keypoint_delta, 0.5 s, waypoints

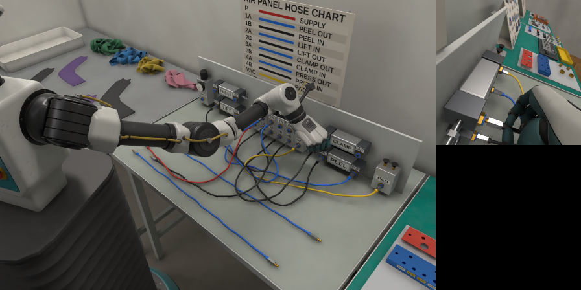R 277 747 872, 21 96 16, 61 -1 -79, 0, tips 17 36 106, 19 52 108, 7 45 62, -10 44 56, -22 42 50. Base. Camera 854, -5 63 78, 100 7 0

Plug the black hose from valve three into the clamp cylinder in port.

R509499510500499501500499501t504525483i505477481m500500500r500500500l500500500 B500500500
